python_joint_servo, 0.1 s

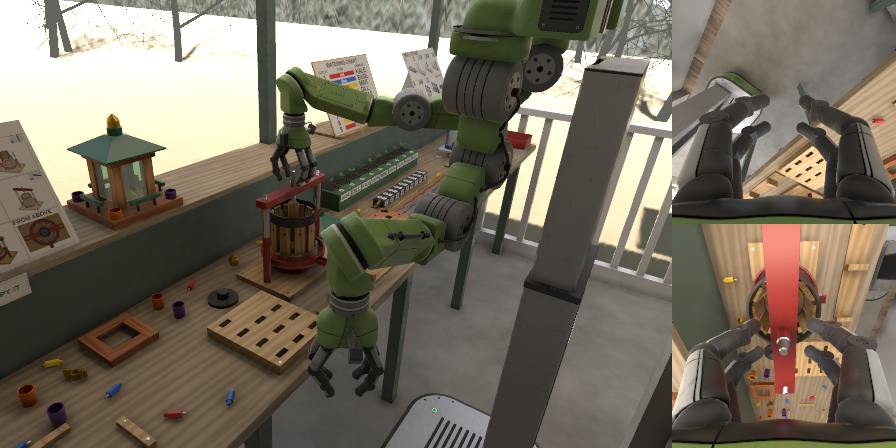R joints -29 41 37 26 132 132 -19, 598 88 303, 0 0 -100, -100 0 0, 49, tips 19 -33 146, 18 32 146, -18 33 146, -18 -33 147. L joints 85 -22 70 62 124 143 -103, 113 581 213, 0 -1 -100, 78 62 -1, 32, tips 18 24 146, 18 -24 146, -18 -24 146, -18 24 146. Torso joints 810. Base. Camera -174 1090 785, 47 -76 -44, -84 -55 5
right.servo_j([-0.502, 0.724, 0.650, 0.453, 2.306, 2.297, -0.340])
right.gripper.move(0.049)
right.move_thumb(0.019, -0.033, 0.146)
right.move_index(0.018, 0.032, 0.146)
right.move_middle(-0.018, 0.033, 0.146)
right.move_ring(-0.018, -0.033, 0.147)
left.servo_j([1.491, -0.390, 1.224, 1.086, 2.165, 2.491, -1.798])
left.gripper.move(0.032)
left.move_thumb(0.018, 0.024, 0.146)
left.move_index(0.018, -0.024, 0.146)
left.move_middle(-0.018, -0.024, 0.146)
left.move_ring(-0.018, 0.024, 0.146)
torso.move(0.810)
base.move(0.000, 0.000, 0.000)

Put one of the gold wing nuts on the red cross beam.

right.servo_j([-0.473, 0.667, 0.757, 0.444, 2.252, 2.375, -0.409])
right.gripper.move(0.032)
right.move_thumb(0.019, -0.023, 0.146)
right.move_index(0.018, 0.022, 0.146)
right.move_middle(-0.018, 0.023, 0.146)
right.move_ring(-0.018, -0.023, 0.147)
left.servo_j([1.490, -0.392, 1.226, 1.088, 2.164, 2.492, -1.798])
left.move_index(0.018, -0.024, 0.147)
left.move_middle(-0.018, -0.023, 0.146)
left.move_ring(-0.018, 0.023, 0.146)
